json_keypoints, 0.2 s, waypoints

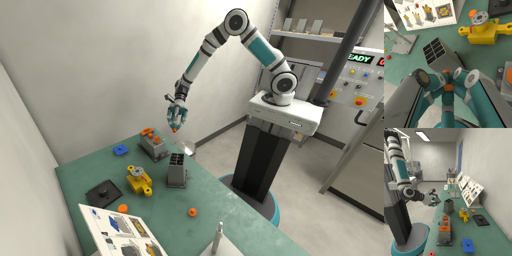R 457 -355 1059, 73 43 -53, -43 -31 -85, 10, tips 0 -12 146, 12 -4 147, 8 11 146, -8 11 147, -12 -4 146. Base. Camera 1005 148 1559, -67 -48 -57, -61 79 4
{"arm": {"points": [369.5, -406.4, 1122.1, 463.7, -349.9, 1071.5, 450.7, -359.1, 1045.9], "thumb": [0.0, -11.5, 146.4], "index": [11.9, -4.0, 146.9], "middle": [8.2, 11.4, 146.5], "ring": [-8.1, 10.9, 146.6], "little": [-11.6, -3.6, 145.6]}, "base": [0.0, 0.0, 0.000]}

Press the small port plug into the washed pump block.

{"arm": {"points": [331.4, -407.9, 1075.6, 443.6, -374.6, 1043.3, 428.8, -379.3, 1008.9], "thumb": [0.0, 10.9, 130.9], "index": [-20.6, 7.5, 119.5], "middle": [-10.3, -16.0, 121.0], "ring": [12.3, -14.6, 122.2], "little": [16.8, 6.8, 122.2]}, "base": [-0.1, 0.1, 0.000]}
